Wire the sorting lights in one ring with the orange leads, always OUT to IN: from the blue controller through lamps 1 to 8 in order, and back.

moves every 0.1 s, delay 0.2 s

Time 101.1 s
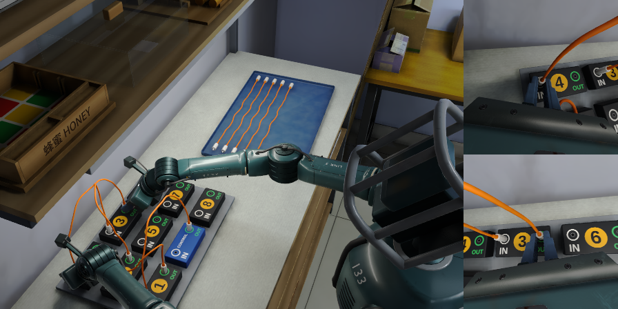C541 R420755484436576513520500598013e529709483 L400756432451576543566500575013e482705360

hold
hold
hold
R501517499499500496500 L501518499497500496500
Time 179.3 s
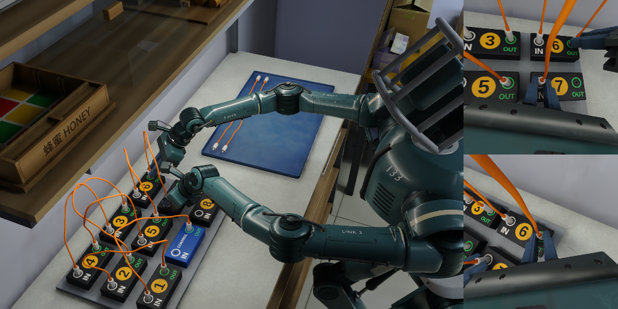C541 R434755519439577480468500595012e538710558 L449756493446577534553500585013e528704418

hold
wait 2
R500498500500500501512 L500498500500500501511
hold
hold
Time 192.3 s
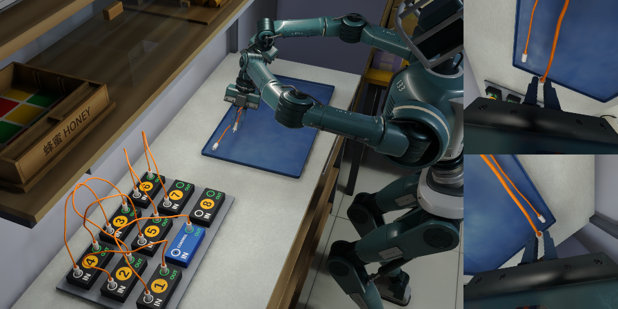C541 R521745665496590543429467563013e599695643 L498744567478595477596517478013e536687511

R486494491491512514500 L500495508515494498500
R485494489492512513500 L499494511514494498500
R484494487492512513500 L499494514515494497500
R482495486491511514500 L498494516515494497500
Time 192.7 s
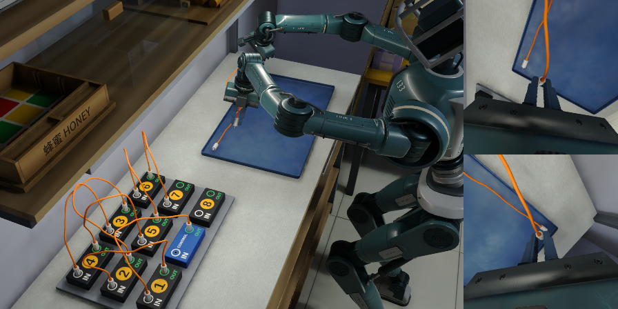C541 R516742660485594532448465578013e600694645 L498742570481598496598518491013e535687503

R481495485491511514500 L497494518515494498500
R482494485491512513500 L496494520515493498500
R482494483491512513500 L496495521515493498500
R483495482492512514500 L496495521515494498500
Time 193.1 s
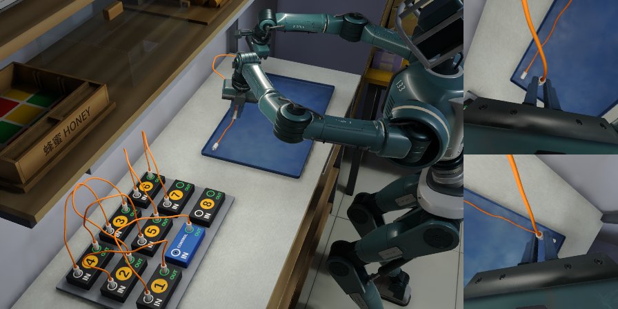C541 R508739654472593523469469590013e600694645 L497739577484597516599516503013e535689499

R484496483492511514500 L497495521515494498500
R486496483491511514500 L498496521515494498500e499503498
R487496483491512513500 L498497520515494498500e499504497
R489497483491512513500 L499496519515493498500e499508495
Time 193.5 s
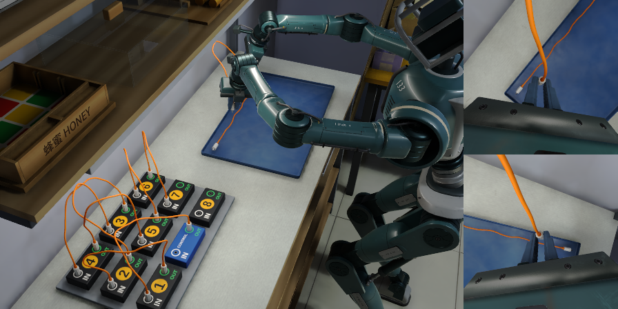C541 R502737646457589516491478597013e600695646 L495737586484592536598511516013e534692498

R490497483492512514500 L499498518515493498500
R493498485492512514500 L501498517515494498500
R495499488492511512500 L502499514514494498500
R497500493494507508500 L501499508509496499500
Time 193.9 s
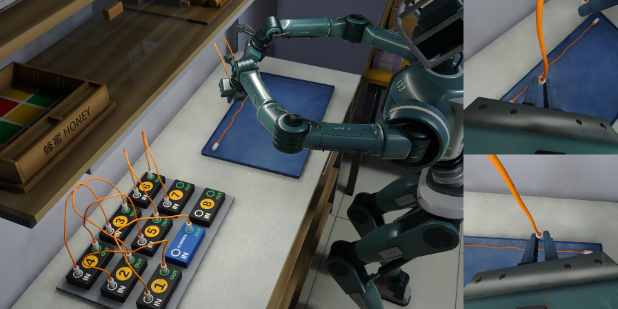C541 R498736640445582513509490599013e602697648 L494736593482584551596505526013e534695496

hold
hold
R500500499
hold
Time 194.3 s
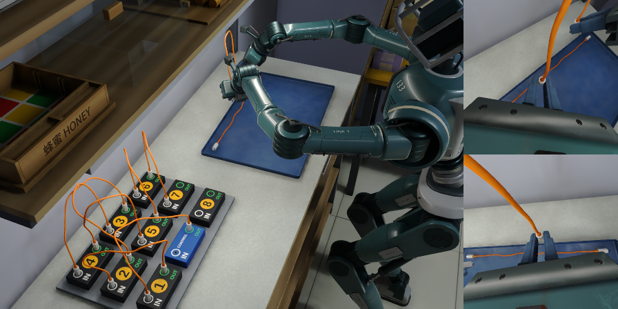C541 R496736636437576513520500598013e604699651 L495735597480577561595500532013e534698494

hold
L500501500
R499500499
hold
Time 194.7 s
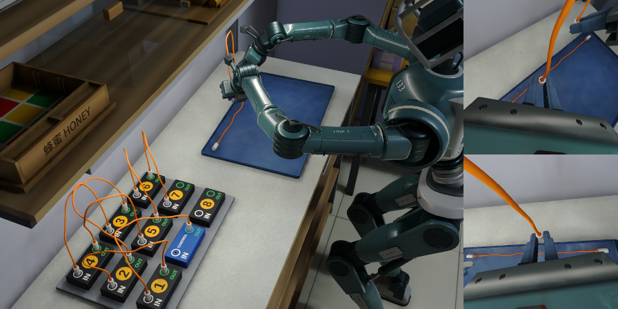C541 R496736636437576513520500598013e604699651 L495736597480577561595500532013e534698494

hold
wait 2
B500503506
B500509518
B500516533
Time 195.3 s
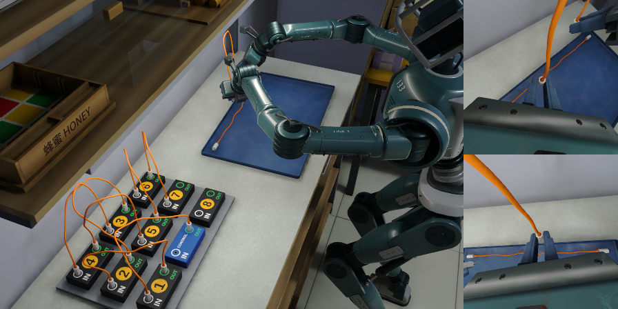C541 R496736636437576513520500598013e604699650 L495736597480577561595500532013e534698494

B499523546
R500500499 B499528557
L500500499 B499532565
B498534569
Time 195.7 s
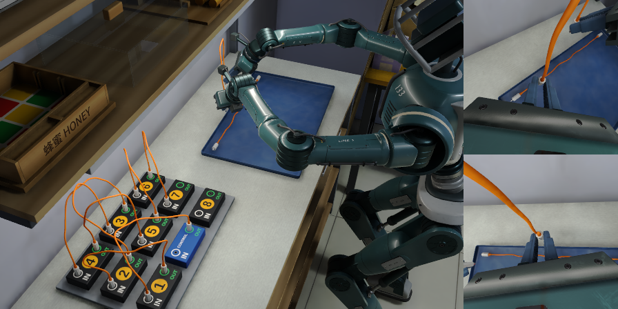C541 R486736617436577507511501599013e592699641 L488736578474577559592500540013e536698479

B498535571
B498534570
B498531566
B498528559
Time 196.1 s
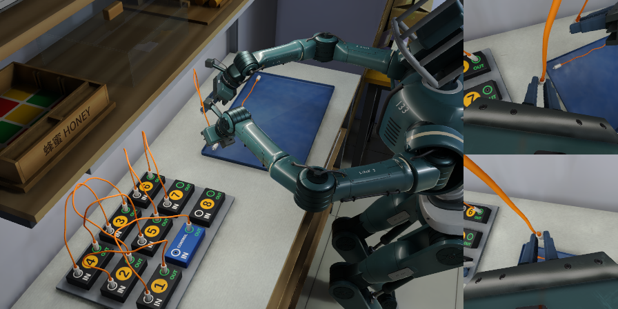C541 R470736570436577494491500600013e569699614 L479736532463577553582500557013e546698445

B499523549
R500500501 B500518536
B500511522
B500504509
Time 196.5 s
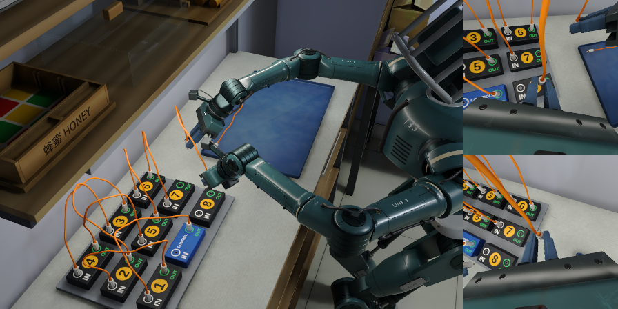C541 R463736526438577483474500597013e553699588 L479736491455577545571500571013e560698417

hold
hold
hold
hold
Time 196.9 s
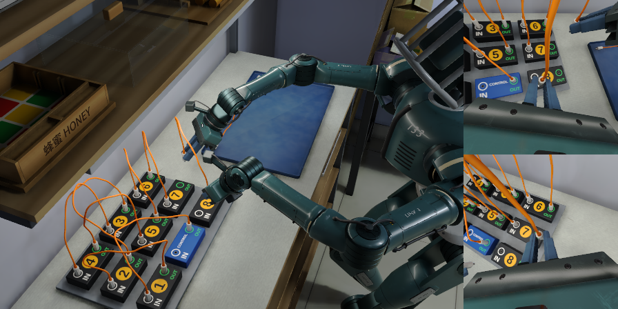C541 R463736517439576481470500595013e550699582 L480736482453577543568500574013e564698411

hold
hold
R494515490500499500500 L491514502500499500500
R489529481 L482528503
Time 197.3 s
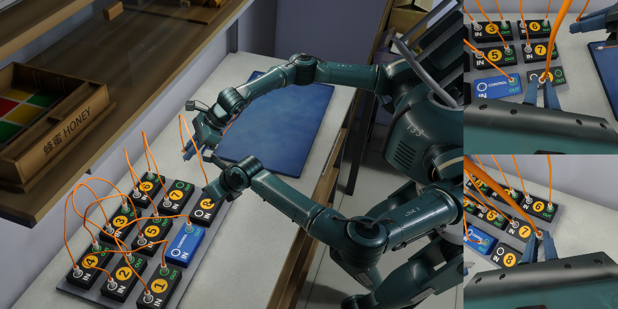C541 R463736517439577481470500595013e550699582 L480736482453577543568500574013e564698411

R489534481501499500500 L481533504500499500500
R492525488 L487525504
R496517495 L494517503500499501500
R498512499 L498512501
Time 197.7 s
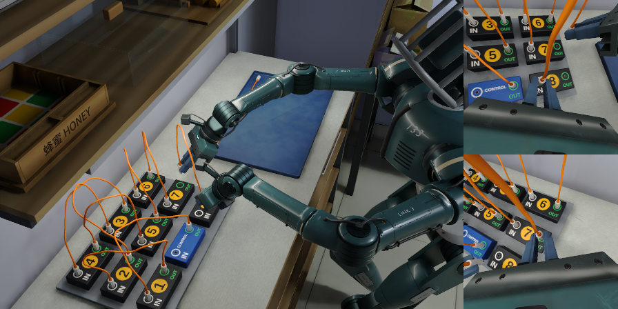C541 R459745511439577480469500595013e549704574 L474745483453577543567500574013e561703416

R500507500 L500507500
R500503500 L500503501
hold
L500500500
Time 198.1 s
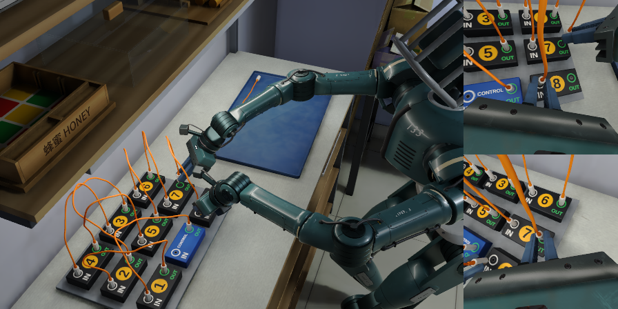C541 R458751510439577480469500595013e549707571 L473751484452577542566500575013e561706417

hold
hold
hold
hold
